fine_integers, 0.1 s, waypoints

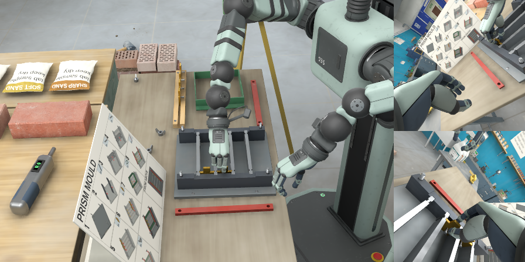R 543 115 61, 2 6 -100, 44 89 6, 4, tips 13 27 105, 13 50 105, 6 38 54, -8 36 49. L 466 330 148, 1 0 -100, -98 19 -1, 22, tips 13 -22 105, 17 -57 105, 3 -56 105, -11 -57 102. Base. Camera 996 1095 1065, -28 -73 -63, -92 40 -5
54323,11459,6128,7135,30539,962,390,1283,2742,10508,1331,5021,10463,568,3764,5388,-836,3551,4899,46636,32954,14820,-19992,24167,-97,2171,1259,-2225,10458,1744,-5676,10542,341,-5636,10543,-1078,-5719,10217,0,0,0

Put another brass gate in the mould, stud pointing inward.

54445,11550,7286,7353,30462,1029,1042,1285,2383,10408,1228,6072,10441,570,3552,5947,-837,3401,5394,46684,32994,14799,-19994,24170,-100,2148,1240,-2231,10459,1747,-5680,10540,315,-5602,10542,-1080,-5714,10220,-13,7,-5
